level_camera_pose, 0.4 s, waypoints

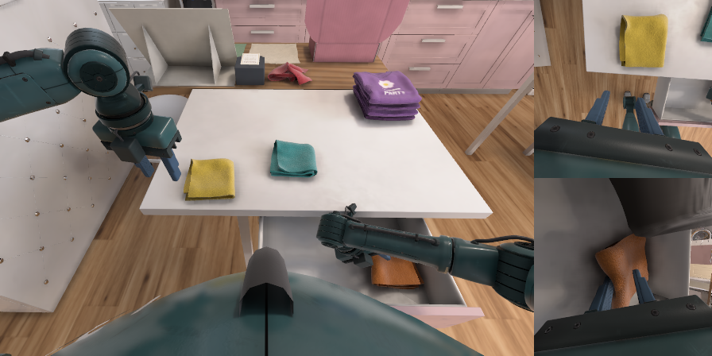R 293 603 248, 72 69 -1, 69 -72 -2, 34. L -202 328 303, 0 100 8, 99 1 -17, 46. Base. Head 0 49. Camera 1288, 0 75 66, 100 0 0
R573651312572569499569428498034 L449582326500600508599501483046 B500500500 E500500

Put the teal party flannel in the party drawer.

R565641311565576500576435498039
